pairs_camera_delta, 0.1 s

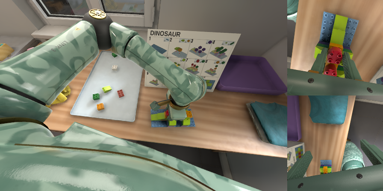R 558 10 166, 0 48 87, 24 85 -47, 110. L 118 81 442, 0 48 87, -1 -87 48, 35. Base. Camera 506, 0 -49 -87

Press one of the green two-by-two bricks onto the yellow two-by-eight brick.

R: position x=+0 y=+0 z=+0 | L: position x=+0 y=-3 z=-7 rotation rx=-0.1 ry=-0.1 rz=+0.1 | base forward=+0 left=+0 turn_left=+0.0
